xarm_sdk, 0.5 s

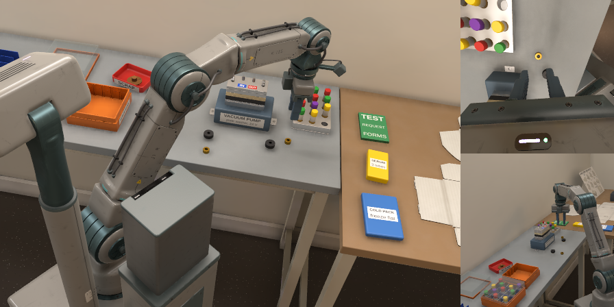R -34 -544 112, 0 1 -100, -70 71 1, 30. Base. Camera -530 353 931, 43 -56 -70, -73 -67 9
arm.set_servo_cartesian([-34.2, -544.4, 112.5, 179.7, 0.2, -135.5])
arm.set_gripper_position(231)
base.move(0.0, 0.0, 0.0)

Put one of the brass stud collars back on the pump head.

arm.set_servo_cartesian([-38.3, -544.6, 47.4, 179.6, 0.1, -135.2])
